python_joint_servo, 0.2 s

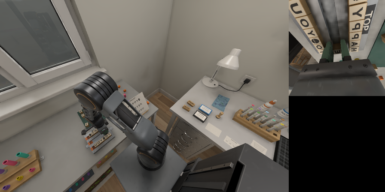R joints -20 35 121 3 27 -72, 403 129 37, -6 0 -100, 100 0 -6, 23. Torso joints 477. Base. Camera -4 113 742, 48 -45 -75, -69 -73 0
arm.servo_j([-0.347, 0.607, 2.116, 0.045, 0.477, -1.264])
arm.gripper.move(0.023)
torso.move(0.477)
base.move(0.000, 0.000, 0.000)

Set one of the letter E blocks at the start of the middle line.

arm.servo_j([-0.355, 0.598, 2.160, 0.004, 0.384, -1.219])
arm.gripper.move(0.019)
